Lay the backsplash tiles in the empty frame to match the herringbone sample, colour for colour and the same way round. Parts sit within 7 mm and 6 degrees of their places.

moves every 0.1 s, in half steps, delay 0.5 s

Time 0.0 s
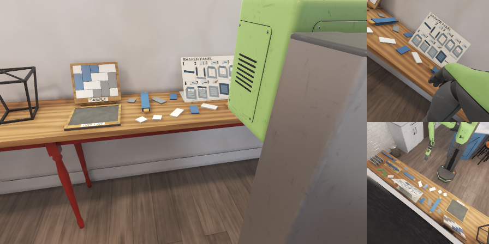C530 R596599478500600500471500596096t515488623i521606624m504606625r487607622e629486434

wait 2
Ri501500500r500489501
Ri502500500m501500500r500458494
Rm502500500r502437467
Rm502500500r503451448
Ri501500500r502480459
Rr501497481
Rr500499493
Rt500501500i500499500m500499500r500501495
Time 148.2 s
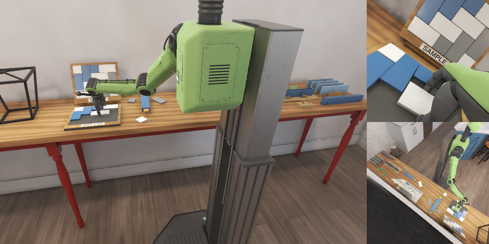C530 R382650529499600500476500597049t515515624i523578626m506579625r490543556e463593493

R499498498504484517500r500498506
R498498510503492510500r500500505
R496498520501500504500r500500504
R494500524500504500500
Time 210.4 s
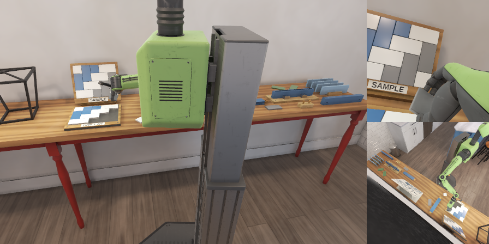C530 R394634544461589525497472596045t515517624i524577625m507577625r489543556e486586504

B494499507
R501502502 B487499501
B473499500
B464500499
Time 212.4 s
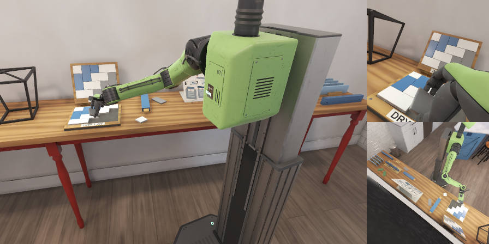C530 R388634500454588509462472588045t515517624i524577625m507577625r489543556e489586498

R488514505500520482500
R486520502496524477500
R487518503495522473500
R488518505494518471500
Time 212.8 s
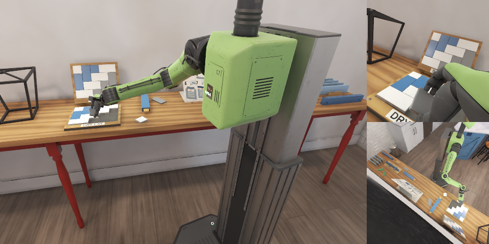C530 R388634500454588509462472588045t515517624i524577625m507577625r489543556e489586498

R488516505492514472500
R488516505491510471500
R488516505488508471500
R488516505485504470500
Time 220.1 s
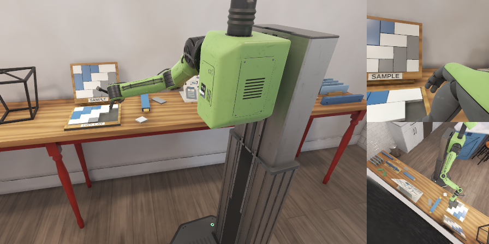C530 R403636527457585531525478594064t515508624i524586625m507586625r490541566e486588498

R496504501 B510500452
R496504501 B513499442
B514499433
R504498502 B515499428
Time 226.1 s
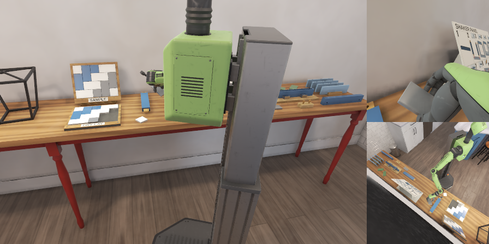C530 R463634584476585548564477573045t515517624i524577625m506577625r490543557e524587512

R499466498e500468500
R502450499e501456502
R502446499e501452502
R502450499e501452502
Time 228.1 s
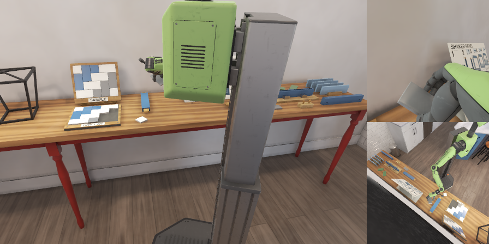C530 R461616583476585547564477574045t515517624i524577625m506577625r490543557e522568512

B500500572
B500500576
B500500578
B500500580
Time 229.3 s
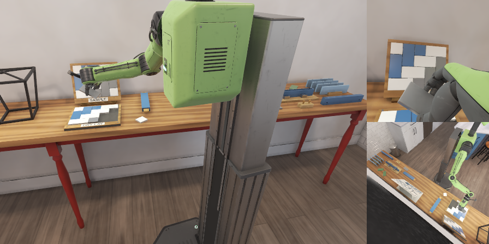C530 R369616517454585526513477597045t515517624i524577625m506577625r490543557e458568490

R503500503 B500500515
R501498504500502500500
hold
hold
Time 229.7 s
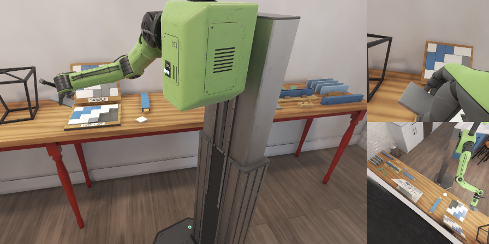C530 R351616490450585518497477597045t515517624i524577625m506577625r490543557e445568479

R502500499
Rt500515498m500493499r500501499
hold
hold
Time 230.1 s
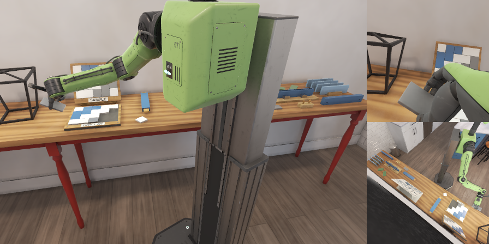C530 R348615483450585517494477597045t515516624i524577625m506577625r490543557e442568477

R500506516507486496500
R500512531515472493500
R500514537516468491500
R500514534515468490500
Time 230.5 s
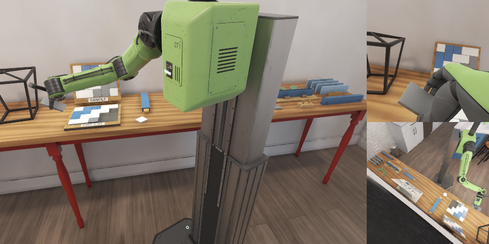C530 R348616484450585517494477597045t514517624i524577625m506577625r490544556e443568477

R501514528517466489500
R502514524515466487500
R505514522514468488500
R507514523512468487500
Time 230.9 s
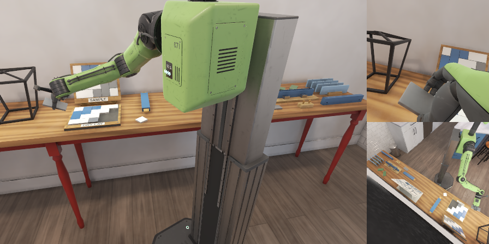C530 R348618489451586516478470593045t514517624i524577625m506577625r490544556e445564482

R507514520512468487500
R508514519511468485500
R510514518511468485500t502515498
R511516517511466482500
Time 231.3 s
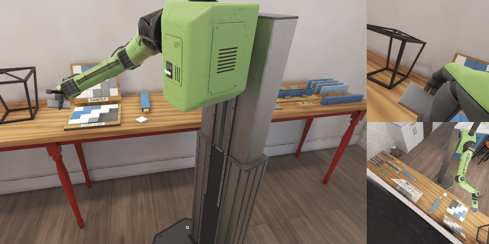C530 R349621495455588514453463580045t514516624i524577625m506577625r490544556e447558487

R514516517510466484500
R516516518509468482500
R518518519507468484500
R523518517506468482500
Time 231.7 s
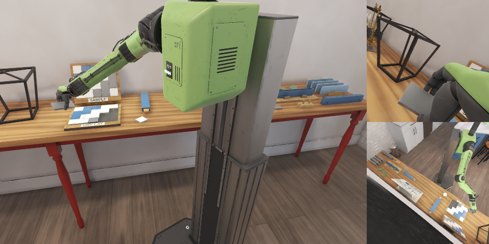C530 R351625499461591512432463563045t514516624i524577625m506577625r490544556e448550491

R528518521504468480500
R531518521504468480500
R539520522502468480500
R547520521499468480500
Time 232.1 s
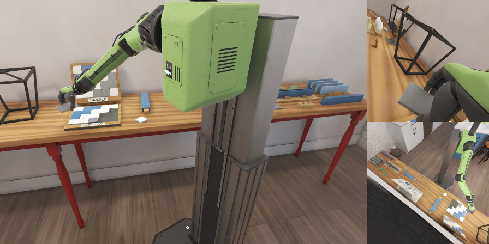C530 R354629503471595510414469541045t514516624i524577625m506577625r490544556e447545493

R558522525495470478500
R569522526492470478500
R582524525489472478500
R590524523486474480500
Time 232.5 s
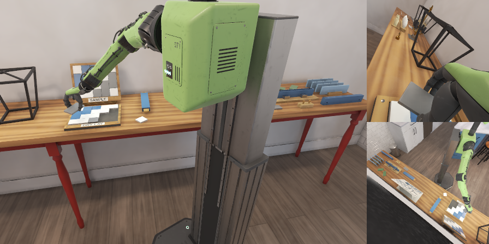C530 R361633507483598507403482518045t514516624i524577625m506577625r490544556e447541494

R593520520484478482500
R589518519487482485500
R569522510495480494500
R545524504503480503500
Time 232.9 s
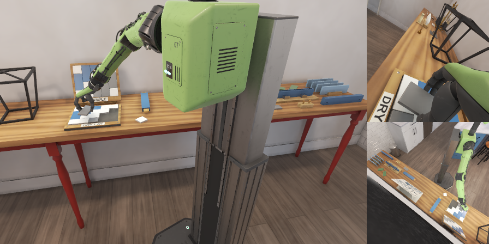C530 R376638512498600499400498497045t515516624i524577625m506577625r490544556e450541495

R520516499504486505500
R506506498
hold
hold
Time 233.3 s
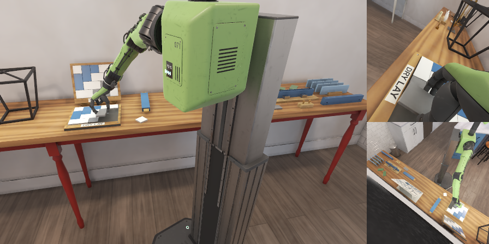C530 R395643516508599491402506481045t515516624i524577625m506577625r490544556e456544497

R499508498504502502500
R497516500508502506500
R498516504506500508500
R500510506504500507500
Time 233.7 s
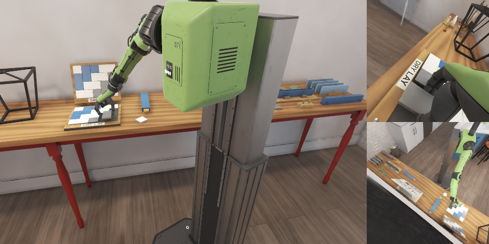C530 R397646516506600494403505475045t515516624i524577625m506577625r490544556e458546497

R501508504
R500508500503500503500
R500506500503500503500
hold
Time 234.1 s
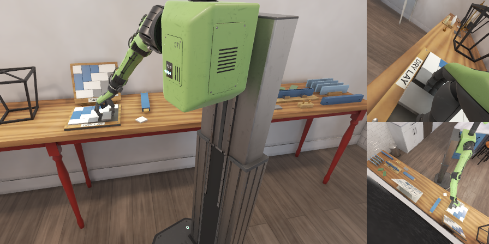C530 R397648516503600497403502476045t515516624i524577625m506577625r490544556e460548497

hold
hold
R500500500t501508499i500496499m500497499
Rt501500500i500499500m500499500
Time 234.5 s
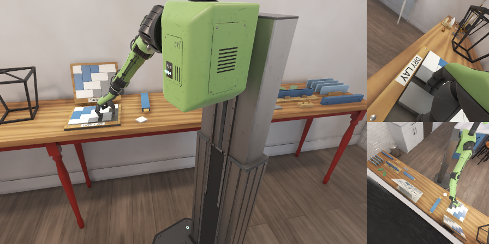C530 R397650517500600499403500476045t515516624i524577625m506577625r490544556e461551497

R500500500497500503500t500499500i500502500m500501500
R501498502493500504500t500498500i500503500m500503500
R503496503490498506500t500497500i500504500m500504500
R504494502485496510500t500496500i500503500m500504500r500499502
R504494502483496514500t500497500i500502500r500497506
R501494502486498514500t500499500r500497506
R490496498495500510500r500498506
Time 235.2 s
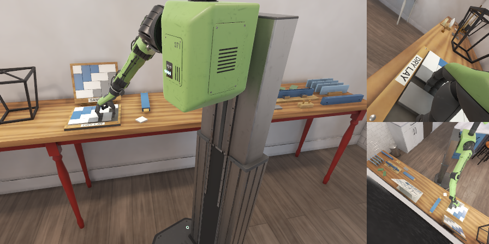C530 R396650517499600497403498476049t515514625i524578625m506578626r490544556e461552496

R479498494503502503500r500500504
R474498491507502502500r500500503
R476500494507502502500
R486500496
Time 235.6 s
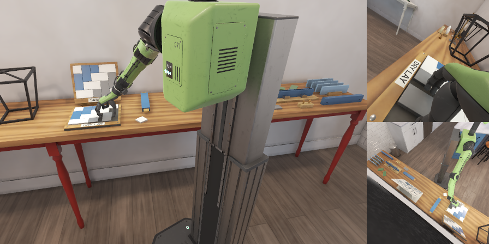C530 R397649517491599487404488474056t515511625i524582625m506582626r490541560e463559494

R496496498502500499500t500501500r500500501
R503482500496498493500
R504470502494498487500
R503476500495498491500
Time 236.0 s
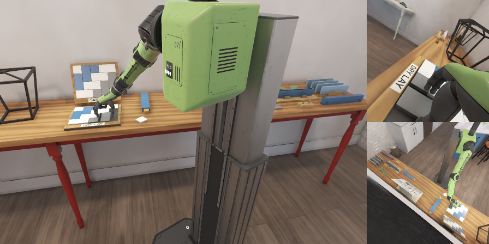C530 R392648516487599488404485475057t515511625i524582625m506582626r490540565e461559493

R502490499
hold
hold
R471494496510506497500t500496500i500504500m500504500
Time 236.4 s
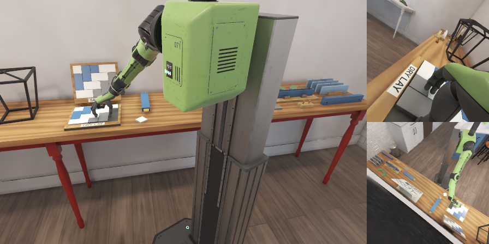C530 R392646516491599488404488475056t515511625i524582625m506582626r490540566e460554495

R443490488522512495500
R431486477526514496500
R436486471526516499500
R445486466526516499500i500501500
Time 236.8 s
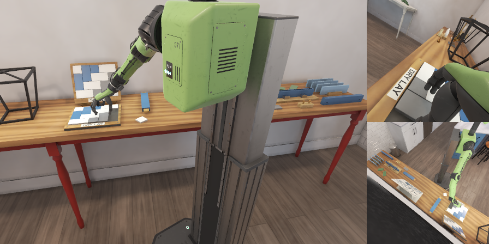C530 R392644516493599486404490474056t515511625i524582625m506582626r490540566e459553495

R457486458525516502500
R464486452522516505500
R474484448522518507500
R486486444519518507500
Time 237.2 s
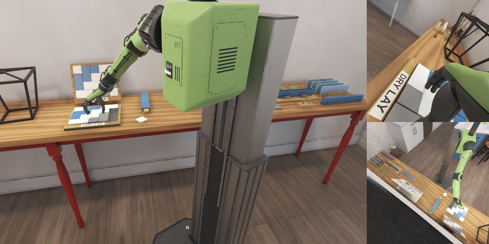C530 R379642512496600504402496483064t515508625i524586625m506586626r490540566e453544495

R496484440516518510500
R508482438513520512500
R521480435509520513500
R535480433504520515500e482484489
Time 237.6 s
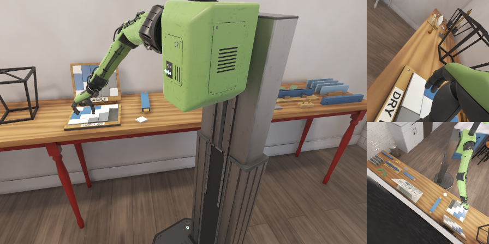C530 R372639503494598521400495495064t515507625i524586625m506586626r490540566e445536494

R548478430500522516500e482486489
R561476430496526517500e490494495
R569474433490526516500e497498497
R573476438486526514500e501502502
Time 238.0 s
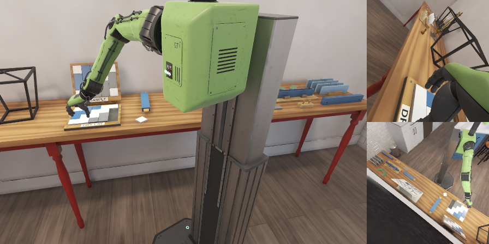C530 R373635490490594531401487508064t515507625i524586625m506586626r490540566e439531490

R576476444480526514500e508506506
R574478451479526512500e516512510
R570478456478526511500e519512513
R569478460475526511500e522512513
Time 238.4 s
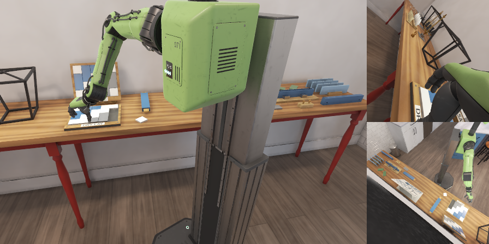C530 R385630475485594531407476526064t515507625i524586625m506586626r490540566e437529489

R561480467475524508500
R537488479485514504500
R513496494
hold
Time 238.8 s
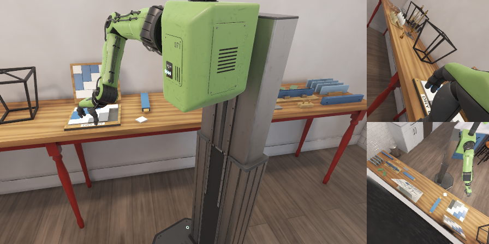C530 R400625463480596520416473547064t515507625i524586625m506586626r490540566e438530490

hold
hold
R502500499
B498500495
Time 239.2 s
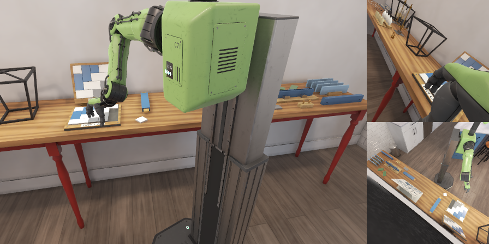C530 R408622458478597511423476560064t515507625i524586625m506586626r490540566e440531491

B491500482
R501500502 B481501463
B474501447
R509498508 B471502441
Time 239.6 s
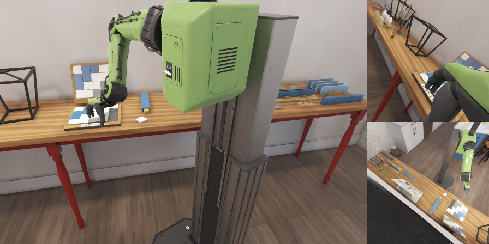C530 R408622458478597511423476559064t515507625i524586625m506586626r490540566e440531491

B472501444
B477501456
B486500473
R493500495 B493500489
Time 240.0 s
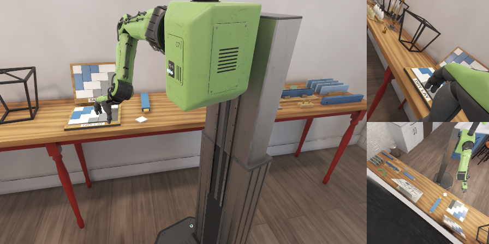C530 R420622473480597513429476566064t515507625i524586625m506586626r490540566e456532503

B491500499
R496500498 B481500502
B468500501
B456500500
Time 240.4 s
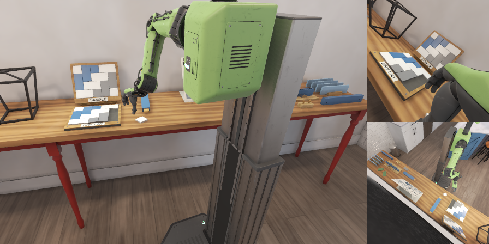C530 R441622492481597516439476575064t515507625i524586625m506586626r490540566e478531516

B447500499
B441500499
B437500499
B434500500
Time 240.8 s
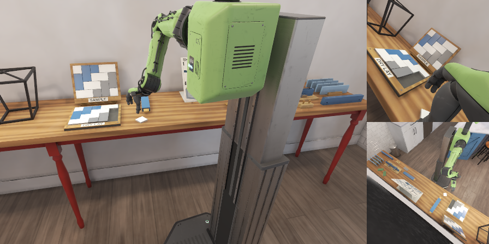C530 R446622494482597516439476575064t515507625i524586625m506586626r490540566e486532519

B434500500
B436500499
B440500499
B447500500
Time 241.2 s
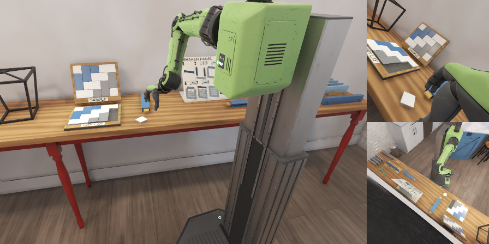C530 R470622503482597516439476576064t515507625i524586625m506586626r490540566e509531528

B456500500
B467500500
B478500500
B489500500
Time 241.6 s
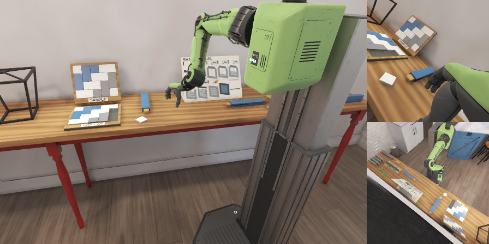C530 R496622514481597516439476576064t515507625i524586625m506586626r490540566e535531538

B495500495
B494500486
B488500474
B481501462
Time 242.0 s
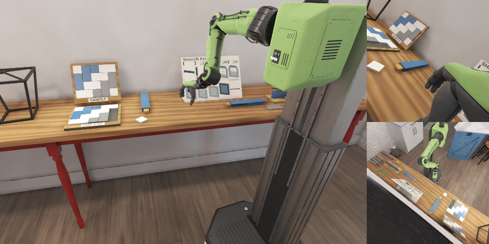C530 R511622519481597516439476576064t515507625i524586625m506586626r490540566e549531544

R508498504 B475501451
B470502442
R503500500 B466502435
R502500499500502500500 B463502429
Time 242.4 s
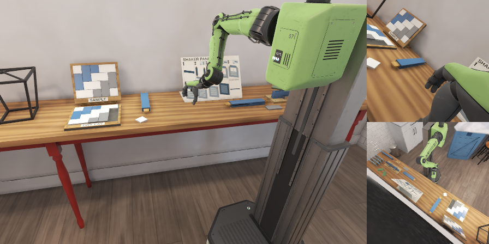C530 R516622524483597517442476578064t515507625i524586625m506586626r490540566e557531547

B461503426
B460503422
B460503422
B460503423
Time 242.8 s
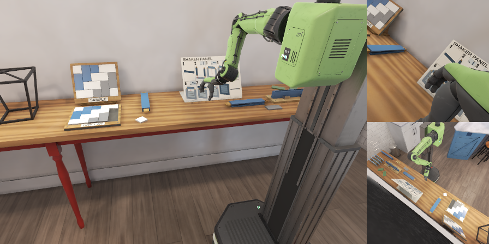C530 R545622542485597519456476587064t515507625i524586625m506586626r490540566e588531558

B461503425
B463503430
B467502436
B471502445
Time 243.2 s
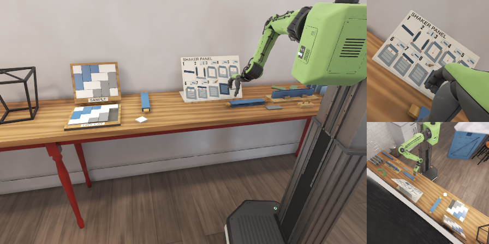C530 R589622559490597522478476595064t515507625i524586625m506586626r490540566e636532564

B476502454
B481501464
B487501476
R496500501 B493501487
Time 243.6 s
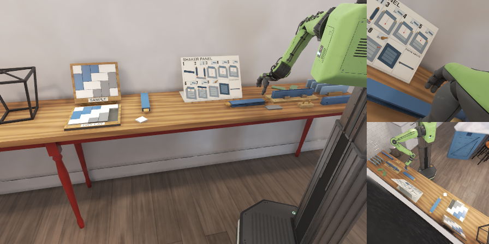C530 R632622565495597524498476597064t515507625i524586625m506586626r490540566e679532560

R494500500500498500500
hold
hold
hold
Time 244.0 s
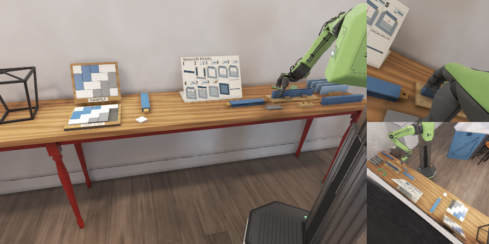C530 R655622564497597524509476597064t515507625i524586625m506586626r490540566e701532554

hold
hold
hold
hold
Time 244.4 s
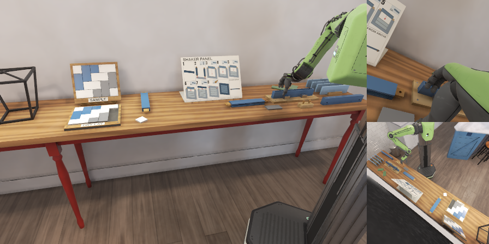C530 R655622564498597524509476597064t515507625i524586625m506586626r490540566e700531555

R495524507492496499500
R493548514485490497500
R492560515483486496500
R489562515483484496500
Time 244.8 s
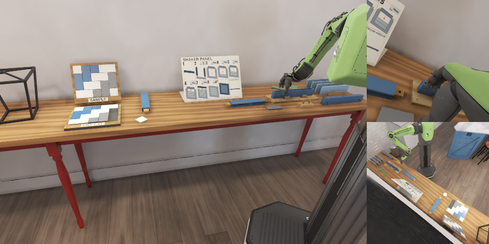C530 R656622564497597524509476597064t515507625i524586625m506586626r490540566e701531555

R485564516486482496500
R482566516489478496500
R485564516490478498500
R490558513492478499500
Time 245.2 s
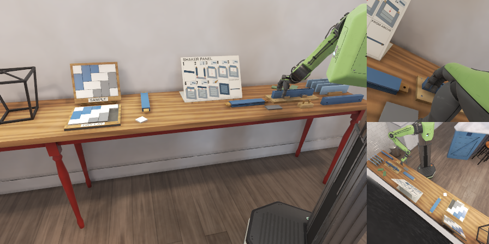C530 R655630566499599515503485599064t515507625i524586625m506586626r490540566e711540548

R494548508493484501500
R495538504496490501500
R497520503
R498506501
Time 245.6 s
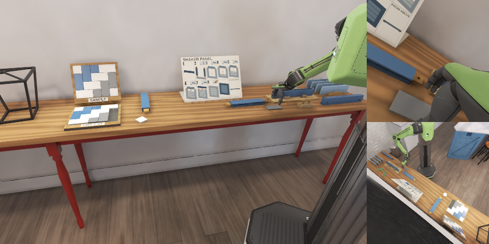C530 R652645568500600506488494599064t515507625i524586625m506586626r490540566e718558536

hold
hold
R500500500t500504500i500495500m500496500
R500502500498500501500t500511500i500488500m500488500
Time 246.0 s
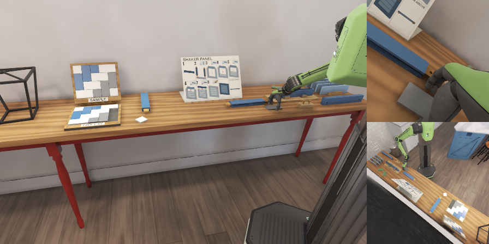C530 R651653569500600502480498598064t515507625i524586625m506586626r490540566e718565530

R500504500t500511500i500488500m500488500
R501504502t501511500i500495500m500495500
Rt501500500
R499506508t501504500i499498500m500497499r500500499
Rt501509499i499494499m500493498r500500497
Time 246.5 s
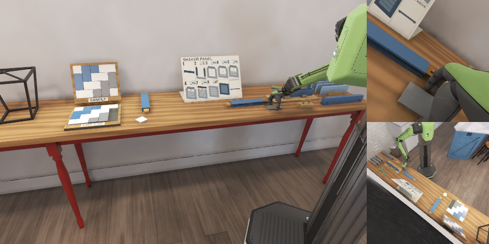C530 R651653569499600502480498598057t514509625i524581625m506581626r490540566e718565530

R499502508t501512499i499493499m500493498
R498488510503504497500r500500497
R496466511506508498500t500513498i499490499m499490498r500500497
R494434508512514498500t500515498
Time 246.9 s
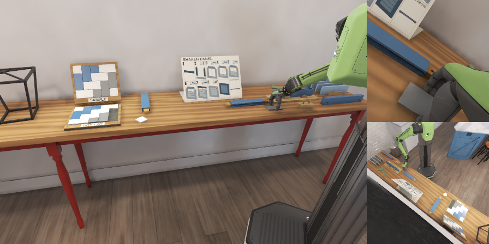C530 R651653568499600501479498598048t515513624i524576625m506576626r490540566e718565530

R497414500514520498500m500492498r500501497
R499402496520524502500
R500396497524524503500i500493499r500501497
R502400496528520505500
